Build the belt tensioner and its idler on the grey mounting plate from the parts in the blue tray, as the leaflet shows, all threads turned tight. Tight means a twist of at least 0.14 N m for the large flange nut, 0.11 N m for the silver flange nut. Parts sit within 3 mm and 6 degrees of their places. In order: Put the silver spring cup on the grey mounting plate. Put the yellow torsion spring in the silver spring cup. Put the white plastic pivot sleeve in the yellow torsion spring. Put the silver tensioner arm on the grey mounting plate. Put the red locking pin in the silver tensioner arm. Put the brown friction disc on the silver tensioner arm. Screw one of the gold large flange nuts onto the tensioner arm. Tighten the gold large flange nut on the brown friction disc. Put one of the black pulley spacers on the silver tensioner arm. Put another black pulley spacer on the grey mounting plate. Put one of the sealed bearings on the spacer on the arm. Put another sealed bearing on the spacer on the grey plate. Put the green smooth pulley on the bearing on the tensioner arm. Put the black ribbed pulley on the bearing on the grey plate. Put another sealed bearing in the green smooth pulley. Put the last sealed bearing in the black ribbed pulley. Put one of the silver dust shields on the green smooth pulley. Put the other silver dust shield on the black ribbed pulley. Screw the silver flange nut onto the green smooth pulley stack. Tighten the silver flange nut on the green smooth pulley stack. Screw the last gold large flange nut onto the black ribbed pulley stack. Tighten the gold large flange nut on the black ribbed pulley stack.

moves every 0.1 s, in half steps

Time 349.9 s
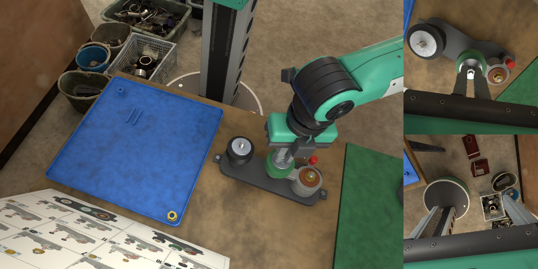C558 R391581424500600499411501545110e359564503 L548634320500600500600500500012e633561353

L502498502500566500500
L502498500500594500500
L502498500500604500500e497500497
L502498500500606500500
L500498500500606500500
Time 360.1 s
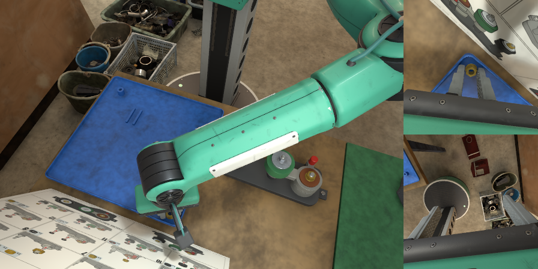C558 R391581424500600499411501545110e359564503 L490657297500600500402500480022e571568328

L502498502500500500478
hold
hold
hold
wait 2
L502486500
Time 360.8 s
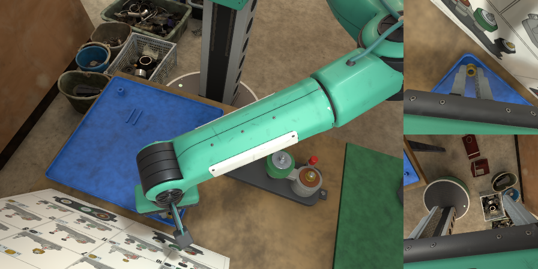C558 R391581424500600499411501545110e359564503 L490657297500600500402500480016e571568328

L504472501500498500500
L507466506500484500500e505478503
L512468509500468500500e509474504
L516470512500456500500
L517472514500446500500
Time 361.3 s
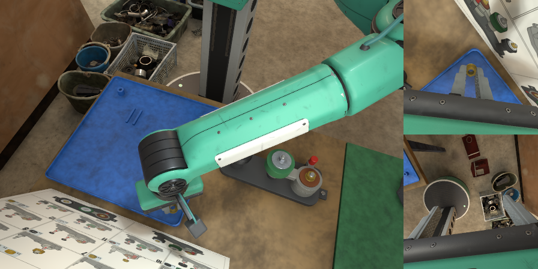C558 R391581424500600499411501545110e359564503 L492649298500600500408500460016e574562329

L521474517500440500500
L523474515500438500500
L523476517500436500500
L523478517500434500500e517474508
L523478517500432500500
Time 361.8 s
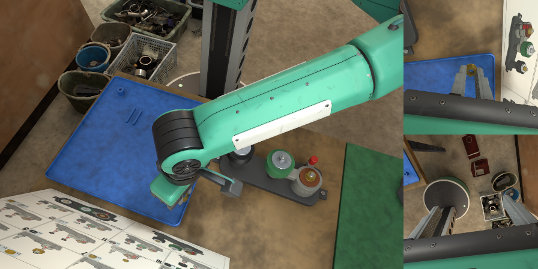C558 R391581424500600499411501545110e359564503 L497643303500600500445500417016e580556331

L523476517500428500500
L523478517502426500500
L523480517502426500500
L525480518500424500500e514474509
L524480520500422498500
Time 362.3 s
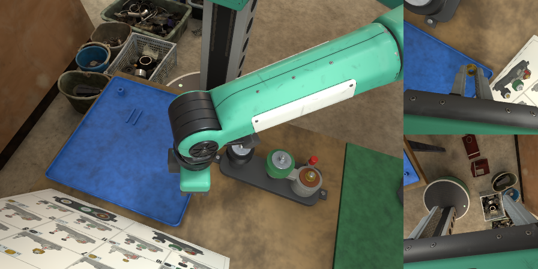C558 R391581424500600499411501545110e359564503 L502638307500600500509500400016e586550333

L522478519500422498500
L524480520500422500500e523494507
L525480518500422500500e532504505
L525480518500420500500
L525480518500420500500
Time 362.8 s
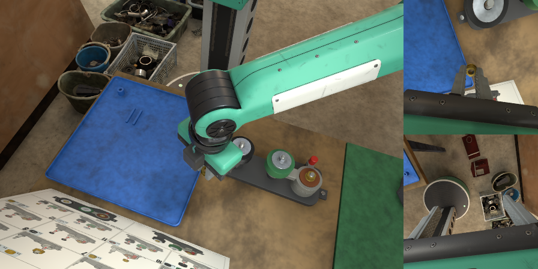C558 R391581424500600499410501545110e359564503 L509633312500600500578500437016e594546336

L524482520500422500500
L524482520500422500500e527504508
L524482520500420498500e527508506
L526484520500422498500e523496509
L526482520500424500500e520484513
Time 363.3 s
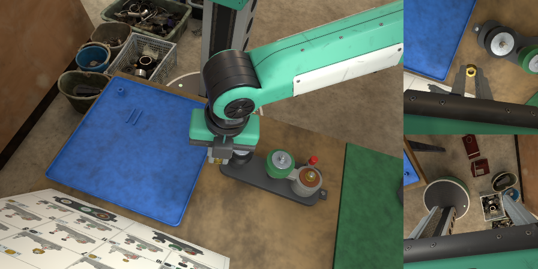C558 R391581424500600499411501545110e359564503 L514629316501600500600499497016e600546338

L526482522500426500500e522488513
L524482520500426500500e529508508
L527486518500428500500e529516507
L526488520502430500500e526504510
L526486520502434500500e522492513
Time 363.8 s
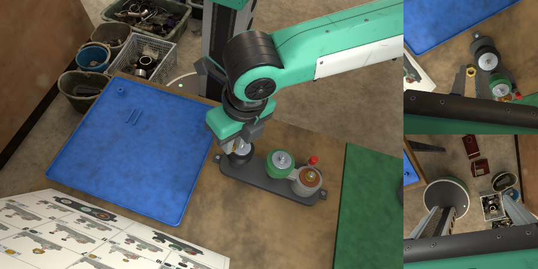C558 R391581424500600499411501545110e359564503 L521625322500600500580500560016e608545342

L526488522500436500500
L528492523500438500500
L526496522500440500500
L521504517500444498500
L516510512500450498500e505494505
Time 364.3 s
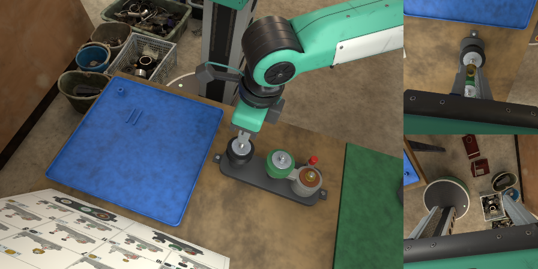C558 R391581424500600499411501545110e359564503 L527624327500600500536500593016e615545345

L509508506500470500500
L503502503
L502498502500498500500
hold
hold
